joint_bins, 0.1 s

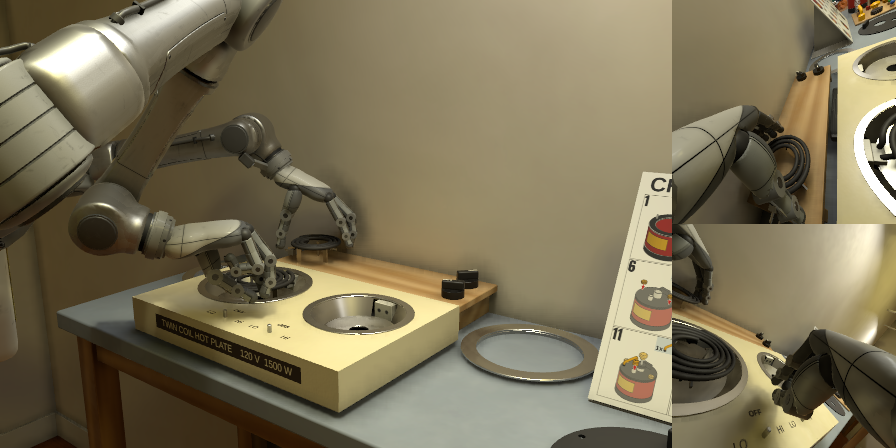R joints 120 6 -114 116 -106 104 -14, 472 -41 101, 44 -30 -85, 70 -47 53, 3, tips 16 34 132, 26 53 135, 6 53 134, -11 46 61. L joints 60 46 -50 94 76 -61 7, 728 126 86, -5 -9 -99, -67 74 -4, 104, tips 8 13 132, 25 -116 133, 6 -115 134, -11 -116 129. Torso joints 636. Base. Camera -81 -773 412, 67 70 -23, 72 -70 -2

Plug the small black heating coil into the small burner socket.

128 128 128 128 128 128 128 0 131 142 120 126 121 124 127 122 124 128 128 128 128 128 128 128 128 128 128 255 128 125 129 128 131 129 128 130 128 128 130 129 128 128 128 128
